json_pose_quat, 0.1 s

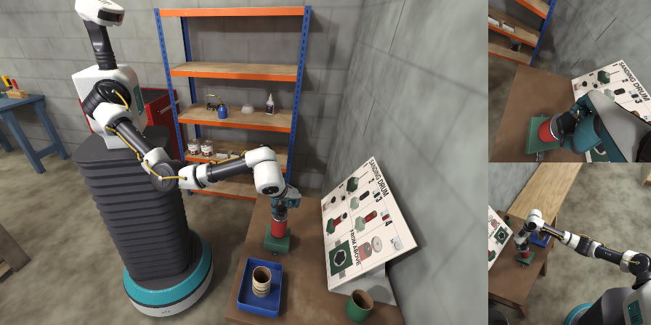R 566 -449 167, -1 0 -100, 80 60 -1, 23, tips 15 20 124, 14 72 125, 6 43 72, -10 40 64, -21 39 58. Base. Camera 355 -983 717, 13 83 -54, 99 -16 -1
{"arm": {"position": [0.566, -0.449, 0.167], "rotation": [0.004, -0.449, -0.894, 0.003], "gripper": 0.023, "thumb": [0.015, 0.020, 0.124], "index": [0.014, 0.072, 0.125], "middle": [0.006, 0.043, 0.072], "ring": [-0.010, 0.040, 0.064], "little": [-0.021, 0.039, 0.058]}, "base": [0.000, 0.000, 0.000]}

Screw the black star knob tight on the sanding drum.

{"arm": {"position": [0.565, -0.449, 0.168], "rotation": [0.001, -0.623, -0.782, 0.002], "gripper": 0.007, "thumb": [0.018, 0.052, 0.114], "index": [0.020, 0.041, 0.113], "middle": [0.006, 0.043, 0.069], "ring": [-0.010, 0.040, 0.061], "little": [-0.021, 0.039, 0.056]}}
